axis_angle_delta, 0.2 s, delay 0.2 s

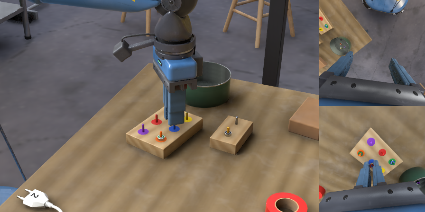R 484 -412 52, 0 0 -100, 0 100 0, 11. L 524 -95 266, 0 0 -100, 0 100 0, 94. Camera 231 -1177 554, 24 82 -51, 96 -29 -1

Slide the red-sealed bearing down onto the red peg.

right position: -1.0 1.3 1.1; rotation: 0.85 0.52 -0.12 0.1; gripper: 0.0
left position: 0.0 0.0 0.0
